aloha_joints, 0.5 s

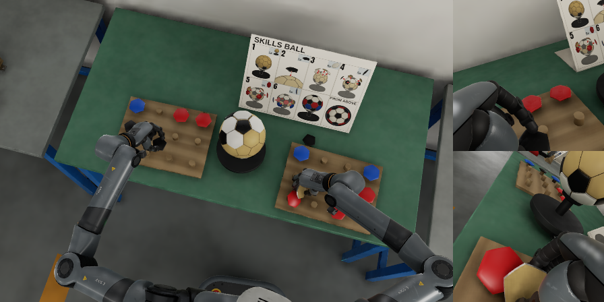R joints 53 71 -73 112 96 -36 -24, 517 -142 814, -7 7 -100, 40 91 3, 14, tips 17 32 124, 25 63 124, 6 62 125, -13 40 67. L joints 10 67 -8 102 80 -55 19, 587 367 908, -2 -40 -91, -100 6 0, 12, tips 16 -27 123, 25 -65 125, 6 -45 63, -14 -42 56. Torso joints 627. Base. Camera 103 66 2334, 32 5 -95, 14 -99 0
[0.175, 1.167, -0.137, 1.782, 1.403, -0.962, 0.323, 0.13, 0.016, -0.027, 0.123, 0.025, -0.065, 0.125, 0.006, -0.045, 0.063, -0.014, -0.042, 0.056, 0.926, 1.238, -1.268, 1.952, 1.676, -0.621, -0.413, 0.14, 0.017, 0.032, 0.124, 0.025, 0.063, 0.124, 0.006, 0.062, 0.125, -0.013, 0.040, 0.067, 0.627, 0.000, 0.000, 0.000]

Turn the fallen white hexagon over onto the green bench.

[0.175, 1.167, -0.137, 1.783, 1.403, -0.962, 0.323, 0.00, 0.018, -0.034, 0.121, 0.025, -0.058, 0.122, 0.006, -0.045, 0.064, -0.013, -0.042, 0.057, 0.922, 1.248, -1.265, 1.958, 1.683, -0.622, -0.420, 0.01, 0.017, 0.035, 0.123, 0.025, 0.056, 0.124, 0.006, 0.052, 0.125, -0.013, 0.040, 0.067, 0.627, 0.000, 0.000, 0.000]
